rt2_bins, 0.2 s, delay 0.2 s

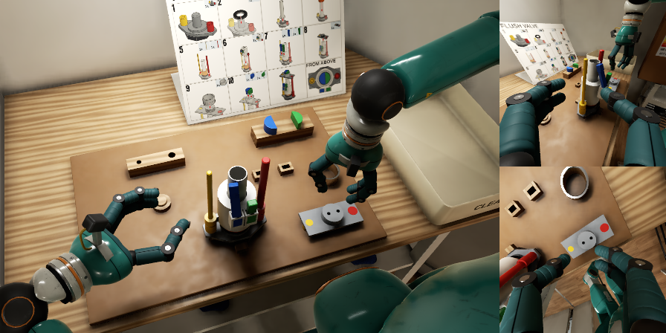R 317 -254 129, 2 0 -100, -85 -53 -2, 35, tips 0 -27 146, 12 25 147, -12 26 147. L 458 24 195, 5 -98 -20, -100 -5 -1, 51, tips 0 35 146, 12 -33 147, -12 -33 147. Base. Camera 145 207 770, 39 -47 -79, -72 -69 6

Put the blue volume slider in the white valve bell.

0 138 149 152 122 121 126 209 128 132 126 128 126 127 128 125 127 128 128 128 128 128 128 153 128 128 128 128 128 128 128 128 128 128 128 128
